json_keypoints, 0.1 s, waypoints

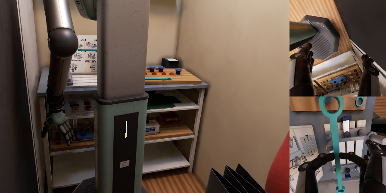R 540 -176 1002, -6 1 -100, -97 22 6, 8, tips 0 -15 129, 23 78 144, 0 10 130, -23 80 145. L 75 251 671, 0 2 -100, 66 75 2, 126, tips 0 76 145, 23 -74 147, 0 -74 147, -23 -74 147. Base. Camera -1014 407 1301, 81 -47 -35, -48 -87 6
{"right": {"points": [546.5, -176.9, 1122.2, 553.2, -179.0, 1001.5, 525.8, -172.9, 1003.2], "thumb": [0.0, -15.4, 129.0], "index": [23.0, 77.9, 144.5], "middle": [0.0, 10.4, 130.2], "ring": [-23.0, 79.6, 144.7]}, "left": {"points": [75.1, 248.2, 790.8, 123.2, 305.6, 671.9, 26.2, 196.4, 669.7], "thumb": [0.0, 75.7, 144.9], "index": [23.0, -74.1, 146.5], "middle": [0.0, -74.1, 146.5], "ring": [-23.0, -74.0, 146.5]}, "base": [0.0, 0.0, 0.000]}

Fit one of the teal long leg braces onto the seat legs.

{"right": {"points": [571.2, -110.9, 1129.8, 578.0, -113.5, 1009.6, 558.6, -108.4, 1010.1], "thumb": [0.0, -0.3, 118.7], "index": [23.0, 78.0, 144.4], "middle": [0.0, -13.5, 113.5], "ring": [-23.0, 80.1, 144.4]}, "left": {"points": [74.7, 248.2, 791.1, 123.4, 304.9, 672.2, 25.7, 196.3, 670.1]}, "base": [0.1, 0.0, 0.000]}
